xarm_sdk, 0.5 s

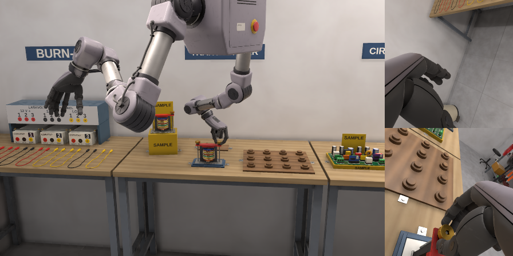R 298 -420 117, 0 0 -100, -98 -20 0, 19, tips 15 29 124, 22 63 125, 5 62 125, -12 42 56, -28 40 51. L 360 395 415, -16 28 -95, -99 -2 16, 96, tips 15 12 123, 26 -105 124, 5 -106 125, -16 -106 122, -40 -102 103. Base. Camera -731 1126 686, 59 -76 -26, -79 -61 -2
right.set_servo_cartesian([297.9, -420.4, 117.3, 179.9, -0.2, -78.3])
right.set_gripper_position(168)
right.move_thumb(14.8, 28.6, 123.9)
right.move_index(21.9, 63.4, 124.9)
right.move_middle(5.0, 61.7, 125.1)
right.move_ring(-11.7, 42.2, 56.3)
right.move_little(-27.7, 39.9, 51.3)
left.set_servo_cartesian([360.5, 395.2, 414.7, 170.2, 16.3, -91.6])
left.set_gripper_position(850)
left.move_thumb(15.0, 12.0, 123.1)
left.move_index(25.9, -105.4, 124.4)
left.move_middle(5.0, -106.2, 125.3)
left.move_ring(-16.1, -106.4, 121.7)
left.move_little(-39.7, -102.0, 103.2)
base.move(0.0, 0.0, 0.0)

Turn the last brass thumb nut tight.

right.set_servo_cartesian([299.8, -419.7, 117.6, 179.9, 0.0, -28.7])
right.set_gripper_position(236)
right.move_thumb(14.8, 25.0, 124.0)
right.move_index(22.0, 67.4, 125.2)
right.move_middle(5.0, 66.6, 125.3)
right.move_ring(-11.8, 42.0, 56.6)
right.move_little(-27.4, 39.5, 51.6)
left.set_servo_cartesian([360.6, 395.0, 414.7, 170.2, 16.3, -91.6])
base.move(-0.1, 0.0, 0.0)
